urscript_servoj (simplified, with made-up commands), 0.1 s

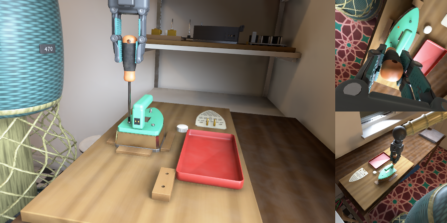R joints 137 40 55 128 -63 -69 -36, 544 -111 237, 0 0 -100, 95 32 0, 31. Torso joints 548. Camera 798 -593 280, -29 90 -31, 94 32 5
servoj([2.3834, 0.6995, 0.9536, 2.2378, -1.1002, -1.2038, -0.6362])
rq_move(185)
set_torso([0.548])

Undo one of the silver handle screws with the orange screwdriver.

servoj([2.3237, 0.7320, 1.0193, 2.2427, -1.1317, -1.2537, -1.0734])
rq_move(206)
